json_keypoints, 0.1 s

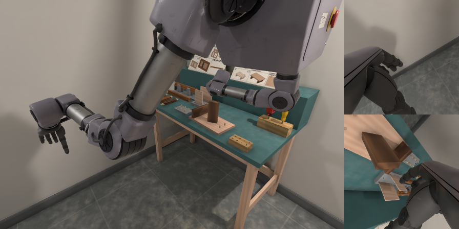R 423 -466 275, 25 -94 -22, 66 33 -68, 61, tips 15 -6 124, 25 98 125, 5 43 74, -11 40 66, -27 38 59. L 592 425 239, 0 0 -100, -100 0 0, 96, tips 15 12 123, 26 -105 124, 5 -106 125, -16 -106 122, -40 -102 103. Base. Camera -154 489 669, 65 -60 -47, -70 -72 -4
{"right": {"points": [393.3, -353.0, 301.0, 396.6, -479.6, 302.5, 450.0, -452.7, 247.2], "thumb": [15.1, -5.7, 124.3], "index": [25.2, 98.3, 125.4], "middle": [5.0, 43.3, 73.8], "ring": [-11.3, 40.2, 66.0], "little": [-27.1, 37.9, 59.1]}, "left": {"points": [592.2, 424.7, 359.1, 534.2, 424.7, 239.1, 650.2, 424.7, 239.1], "thumb": [15.0, 12.0, 123.1], "index": [25.9, -105.4, 124.4], "middle": [5.0, -106.2, 125.3], "ring": [-16.1, -106.3, 121.7], "little": [-39.7, -102.0, 103.2]}, "base": [0.0, 0.0, 0.000]}

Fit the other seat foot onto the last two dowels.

{"right": {"points": [383.0, -353.1, 281.9, 396.8, -477.4, 302.7, 445.6, -455.4, 240.9], "thumb": [15.2, -5.7, 124.3], "index": [25.3, 98.3, 125.4], "middle": [5.0, 43.3, 73.9], "ring": [-11.5, 40.2, 66.1], "little": [-27.4, 37.8, 59.2]}, "left": {"points": [592.2, 424.6, 359.0, 534.2, 424.6, 239.0, 650.2, 424.6, 239.1]}, "base": [0.0, -0.1, 0.000]}
